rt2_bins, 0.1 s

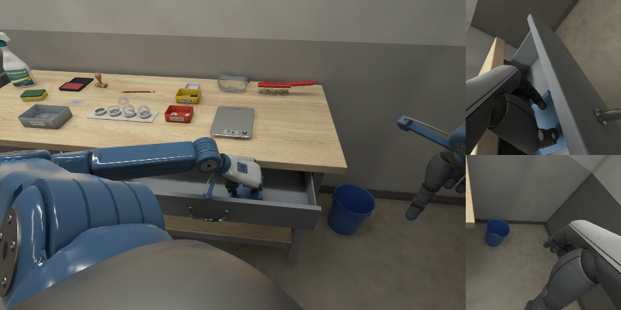R 700 84 1037, 0 0 -100, 100 0 0, 136, tips 21 -16 175, 30 148 177, 6 149 178, -18 150 173, -40 147 146. L 516 528 771, 19 28 -94, -80 60 2, 28, tips 23 -32 177, 21 -100 178, 9 -62 105, -14 -57 94, -30 -56 84. Camera 108 70 1497, 46 59 -67, 79 -62 0

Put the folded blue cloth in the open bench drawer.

0 128 128 128 128 128 128 0 128 128 128 128 128 128 128 128 128 128 128 128 128 128 128 128 124 134 121 133 124 202 128 128 128 128 128 128 128 128 128 128 128 128 128 128 128
